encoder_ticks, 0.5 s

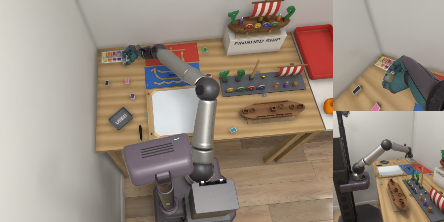R joints 12 52 46 67 14 31 -2, 684 305 76, -20 69 -69, 96 27 0, 13, tips 15 27 124, 15 67 125, 7 44 66, -10 40 59, -21 40 53. Torso joints 474. Base. Camera -203 138 1283, 42 -2 -91, -11 -99 -3
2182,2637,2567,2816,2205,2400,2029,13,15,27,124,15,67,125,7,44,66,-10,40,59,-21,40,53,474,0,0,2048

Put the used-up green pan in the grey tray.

2281,2614,2726,2980,2196,2503,1874,0,16,38,121,17,57,122,7,45,63,-11,42,56,-21,41,52,474,0,0,2048
